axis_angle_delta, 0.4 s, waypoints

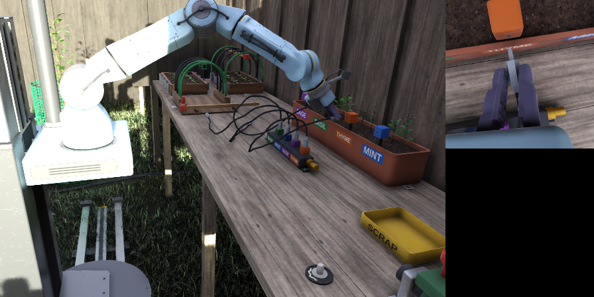R 797 -191 147, 62 -17 -77, 0 -98 22, 13. Base. Camera 159 -1092 448, 27 89 -37, 96 -28 3

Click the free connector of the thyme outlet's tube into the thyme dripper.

position: 0.9 -0.2 -0.1; gripper: 0.0
base: 0.0 0.0 0.0
